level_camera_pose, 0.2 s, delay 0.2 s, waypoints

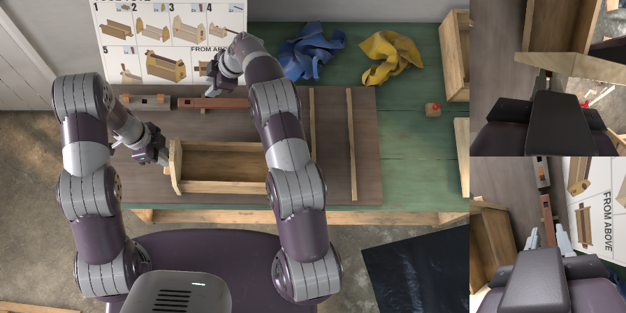R -75 1236 571, -42 91 0, 1 0 100, 34. L -194 1280 378, 41 90 -17, -2 -18 -98, 11. Base. Camera 2192, -1 96 29, 100 1 0
R481809393458591500501500600034 L451820344541590483498482402011 B500500500

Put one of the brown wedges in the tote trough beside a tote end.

R481809393458591500500500600034 L451820343541590486498486401000
